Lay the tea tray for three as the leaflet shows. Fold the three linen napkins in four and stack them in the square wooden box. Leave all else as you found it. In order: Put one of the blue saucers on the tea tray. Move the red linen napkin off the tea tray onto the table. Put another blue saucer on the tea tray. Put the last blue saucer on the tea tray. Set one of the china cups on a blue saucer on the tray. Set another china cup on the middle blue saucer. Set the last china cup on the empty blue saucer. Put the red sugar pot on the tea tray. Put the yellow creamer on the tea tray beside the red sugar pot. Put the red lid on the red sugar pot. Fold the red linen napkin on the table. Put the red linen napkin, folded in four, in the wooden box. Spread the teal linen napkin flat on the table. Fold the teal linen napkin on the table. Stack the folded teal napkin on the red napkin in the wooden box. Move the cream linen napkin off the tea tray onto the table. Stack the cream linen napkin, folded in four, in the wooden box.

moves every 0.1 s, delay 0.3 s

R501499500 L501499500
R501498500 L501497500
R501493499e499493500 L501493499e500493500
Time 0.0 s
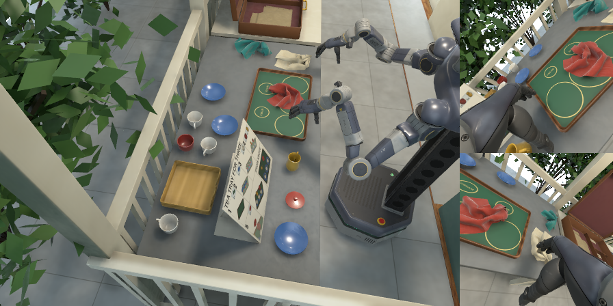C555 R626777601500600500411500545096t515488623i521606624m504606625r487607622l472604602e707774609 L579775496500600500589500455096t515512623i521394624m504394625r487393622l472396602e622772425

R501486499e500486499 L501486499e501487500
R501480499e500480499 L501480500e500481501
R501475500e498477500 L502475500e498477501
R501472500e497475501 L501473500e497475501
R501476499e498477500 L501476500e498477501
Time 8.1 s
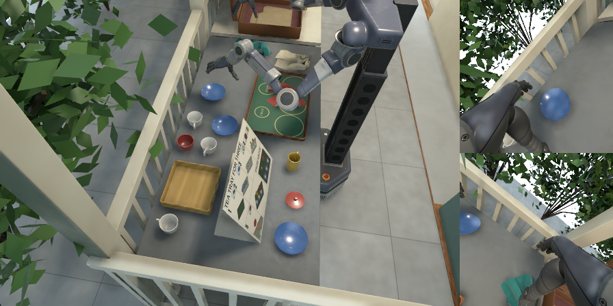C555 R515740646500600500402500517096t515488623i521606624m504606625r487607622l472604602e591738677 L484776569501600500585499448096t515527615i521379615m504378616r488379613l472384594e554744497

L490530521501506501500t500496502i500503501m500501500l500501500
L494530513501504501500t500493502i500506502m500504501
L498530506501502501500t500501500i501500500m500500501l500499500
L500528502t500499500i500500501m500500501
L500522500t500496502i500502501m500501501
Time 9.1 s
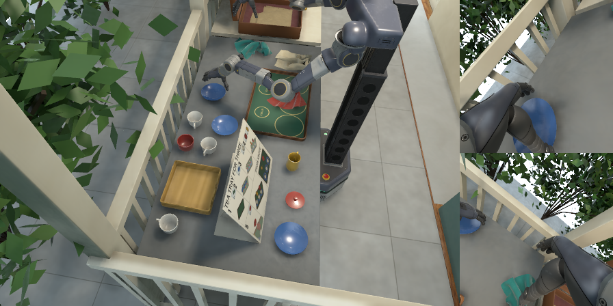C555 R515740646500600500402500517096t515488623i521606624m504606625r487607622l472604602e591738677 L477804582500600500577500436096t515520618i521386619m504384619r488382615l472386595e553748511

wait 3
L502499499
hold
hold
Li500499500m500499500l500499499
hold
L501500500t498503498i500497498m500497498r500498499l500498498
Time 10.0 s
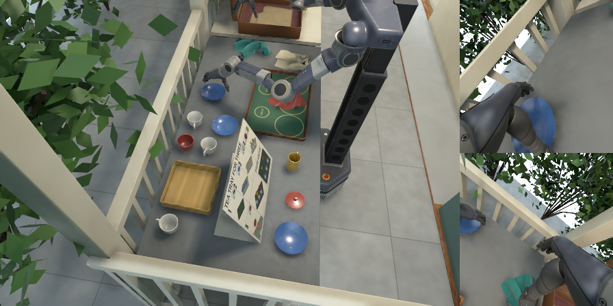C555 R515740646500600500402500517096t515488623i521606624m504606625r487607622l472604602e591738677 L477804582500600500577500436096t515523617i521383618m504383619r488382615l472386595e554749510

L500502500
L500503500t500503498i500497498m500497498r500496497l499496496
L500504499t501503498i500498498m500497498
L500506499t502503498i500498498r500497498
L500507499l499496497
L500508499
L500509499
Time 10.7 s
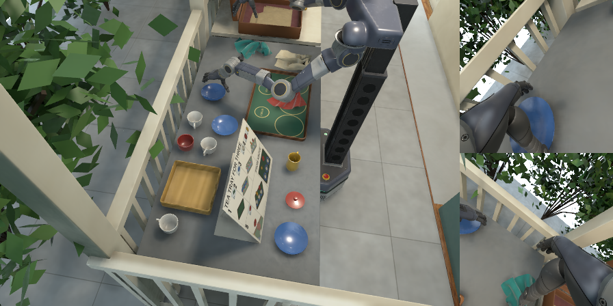C555 R515740646500600500402500517096t515488623i521606624m504606625r487607622l472604602e591738677 L477807582500600500577500436096t515528614i521379614m504378616r487378612l472385594e554749512

L501509500
L502507500
L501504500
hold
hold
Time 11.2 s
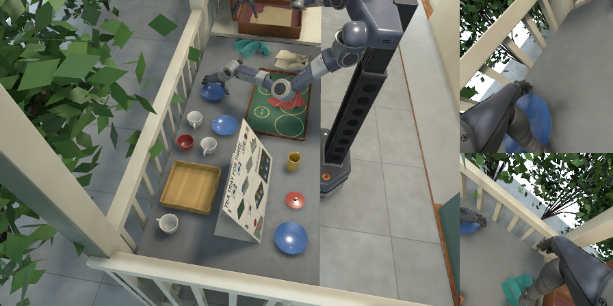C555 R515740646500600500402500517096t515488623i521606624m504606625r487607622l472604602e591738677 L477811582500600500577500436096t516528614i521379614m504378616r487377612l471382591e554750513

hold
Lt500494504i500507505m500508506r500509506l501507506
Lt500488507i500510507m500512508r500513508l501510509
Li500511508m500512508r500513508l501510508
Lt500494504i500511507m500513505r500502501l500510507
Lt499504497i500512505m500511502r500499499l500509506
Lt499501498i500502500m500501500r500504501l500503502
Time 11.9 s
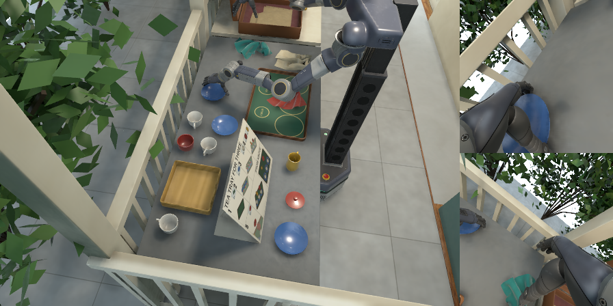C555 R515740646500600500402500517096t515488623i521606624m504606625r487607622l472604602e591738677 L476812582500600500577500436096t516522618i521387620m504389623r487385618l472391599e554750513

Lt499493501i500501499m500500499r501503501
Lt500484506i499506502m500506502r500503501l500499500
Lt500479506i499511504m500508502r500503501l500503502
Lt499482505i500510504r500504501l500504502
Lt498483504i500510503m500510501r502506502l500505503
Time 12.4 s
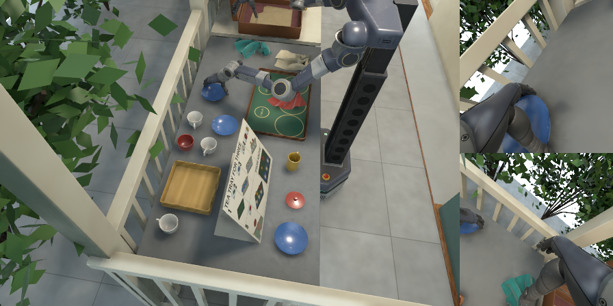C555 R515740646500600500402500517096t515488623i521606624m504606625r487607622l472604602e591738677 L476812582499600500577501436096t516520618i521395623m504394624r487386618l472397603e554750513

Lt496489502i500508501m500510500r502507502
L502502498t500489504i500511499m500514500r501500500l500506503
L502501498t500496502i500506498m500510499r500498500l501509503
L502500498t500500501i500503499m500505500
L502498499t500503499i500498499l500505501
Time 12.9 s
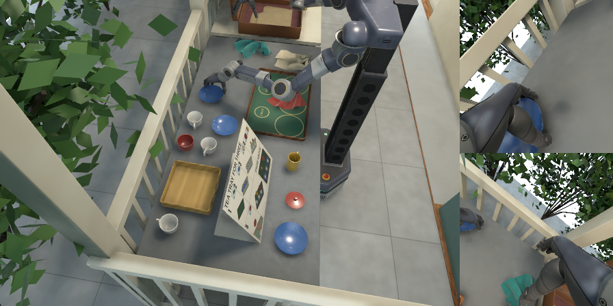C555 R515740647500600500402500517096t515488623i521606624m504606625r487607622l472604602e591738677 L476811583499600501577501436079t515500624i521408628m504404625r488390618l472403606e554750513

L501494499t500507498i500497499l500503500
L501490499t500507498i500489499m500489500r500514503l499490497e496494497
L501488499t500506499i500491500m500487500r500513503l500488496e496494497
L501490500i500493500m500486499
L501494500i500497500m500495499l500496498
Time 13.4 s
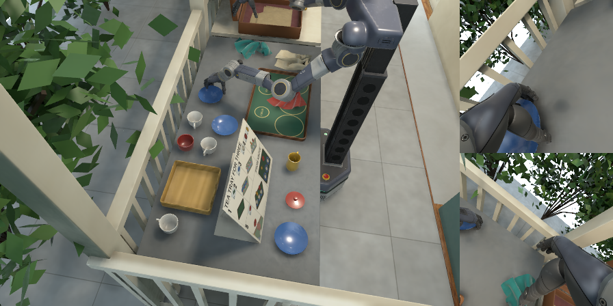C555 R515740647500600500402500517096t515488623i521606624m504606625r487607622l472604602e591738677 L477810582500600500577500436075t515501625i521411625m504411625r488387618l473413609e554749512

Li500498500m500501500
L501498499
hold
Lm500501500
hold
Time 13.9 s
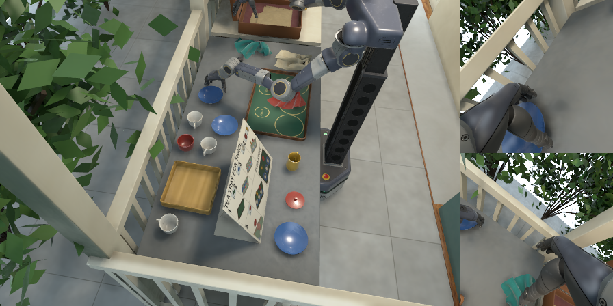C555 R515740646500600500402500517096t515488623i521606624m504606625r487607622l472604602e591738677 L476807582500600500577500436092t515506625i521400625m504398625r488400621l472401605e553748511

L501499498t500502500i500498500m500498500r500498500l500498499
L499499496m500498500
L496499492t500507498i500493498m500492499r500492500l500495497
L493498488l500495497
L492497485t500507497i500493497m500493498r500493498l500493496
L491497484t500511495i500491495m500492496r500492495l500494496
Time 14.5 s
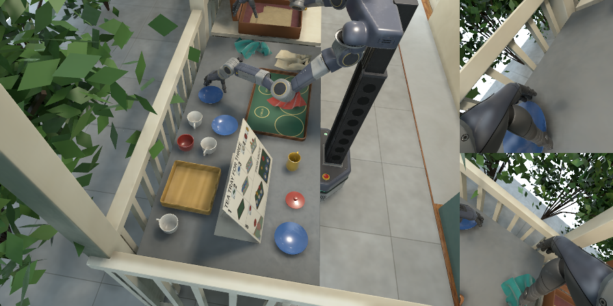C555 R515740647500600500402500517096t515488623i521606624m504606625r487607622l472604602e591738677 L475806580500600500577500436096t515510624i521395625m504394625r488394621l472398604e553748511

L491497483t500508496m500493496l499492494
L491497484t500510494i500489493m500490493r500492494l499490492
L493498486t500503498i500496497m500496497r500496498l500494495
L496498491t499508494i500493494m500493494r500492494l499492493
L498499494r500494496
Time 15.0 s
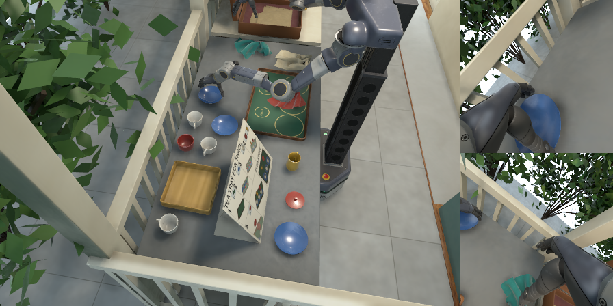C555 R515740646500600500402500517096t515488623i521606624m504606625r487607622l472604602e591738677 L469805572500600500577500436096t515523617i521383617m504382618r488383615l472386595e552746509

Lt500505496
Lm500498499l500499499
hold
hold
L501499501i500499500m500499500r500499499
L501501501t500503498i500497498m500497498r500497498l500498498
